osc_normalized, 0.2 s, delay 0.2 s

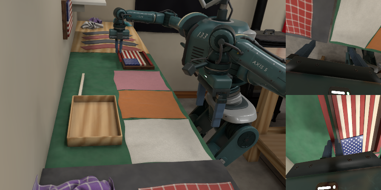R 387 -489 69, 0 1 -100, -100 -1 0, 11. L 219 420 172, 0 0 -100, 0 -100 0, 110. Base. Camera 538 1061 535, -18 -89 -43, -98 16 8

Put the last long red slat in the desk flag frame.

[-0.188, -0.024, 0.007, 0.000, 0.000, 0.000, 0.85, 0.000, 0.000, 0.000, 0.000, 0.000, 0.000, -1.00, 0.000, 0.000, 0.000]
